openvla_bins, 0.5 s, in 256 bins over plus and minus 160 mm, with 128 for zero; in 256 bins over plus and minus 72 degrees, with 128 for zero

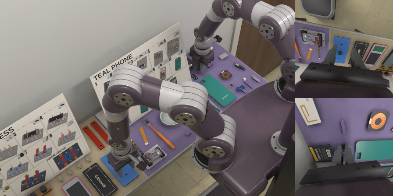R 232 -127 1785, 4 59 80, 73 53 -43, 11. L -79 250 1443, 4 59 81, -78 53 -35, 45. Base. Camera 1401, -4 -59 -81

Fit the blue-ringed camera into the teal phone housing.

120 166 86 131 171 186 24 128 128 128 128 128 128 122 128 128 128
